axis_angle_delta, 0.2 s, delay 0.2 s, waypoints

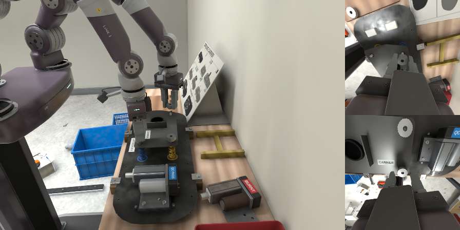R 401 -84 100, 0 0 -100, 23 -97 0, 41. L 500 96 106, 0 0 -100, 90 -44 0, 28. Base. Camera 512 -696 497, -1 88 -48, 100 -2 -5

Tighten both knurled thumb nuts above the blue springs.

right position: 0.1 0.0 -1.8; rotation: -0.53 -0.53 -0.66 0.6
left position: 0.0 0.0 -2.1; rotation: 0.03 -1.00 0.03 0.5; gripper: 0.1
base: 0.0 0.0 0.0
